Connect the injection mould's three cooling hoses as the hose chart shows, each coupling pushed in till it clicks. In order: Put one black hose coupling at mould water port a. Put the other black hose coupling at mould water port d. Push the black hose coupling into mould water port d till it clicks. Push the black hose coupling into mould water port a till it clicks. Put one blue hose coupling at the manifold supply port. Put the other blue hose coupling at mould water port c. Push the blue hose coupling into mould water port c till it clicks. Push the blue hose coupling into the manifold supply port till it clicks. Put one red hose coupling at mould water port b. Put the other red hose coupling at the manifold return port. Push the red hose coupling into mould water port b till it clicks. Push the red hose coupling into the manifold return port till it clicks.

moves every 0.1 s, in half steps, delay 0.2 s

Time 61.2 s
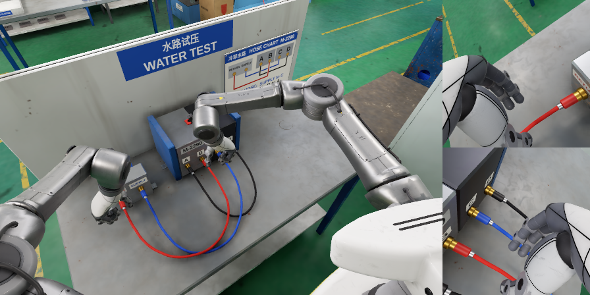C548 R494678394471595489582531549042t514522634i525579635m507580635r489543571e571607394 L420678346523595522580469551042t514479634i525420636m506420635r489457571e423589268

R512480482 L514478484
hold
hold
hold
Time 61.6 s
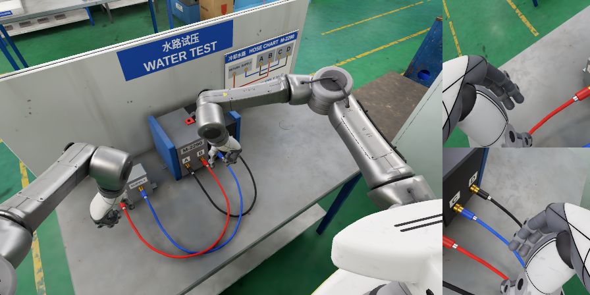C548 R496673389471595488582531549042t514522634i525579635m507580635r489543571e573603394 L424672342523595521580469551042t514479634i525420636m506420635r489457571e423586264

hold
hold
hold
hold
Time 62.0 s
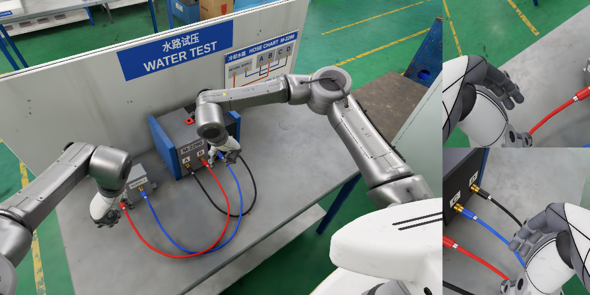C548 R496673389471595488582531549042t514522634i525579635m507580635r489543571e572603394 L423672342523595521580469551042t514479634i525420636m506420635r489457571e423586264

hold
hold
hold
hold
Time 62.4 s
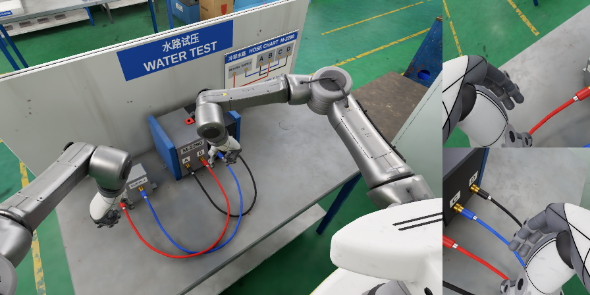C548 R496673389471595488582531549042t514522634i525579635m507580635r489543571e572604394 L423672342523595521580469551042t514479634i525420636m506420635r489457571e423586264

hold
hold
hold
hold
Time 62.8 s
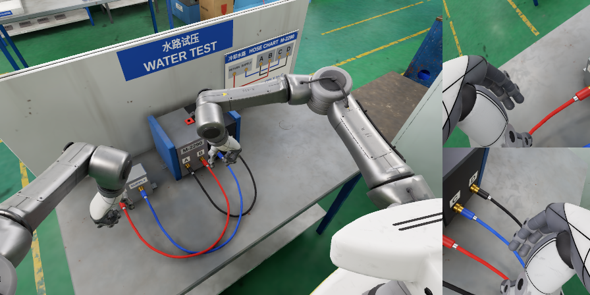C548 R496673389471595488582531549042t514522634i525579635m507580635r489543571e572604394 L423672342523595521580469551042t514479634i525420636m506420635r489457571e423586264

done
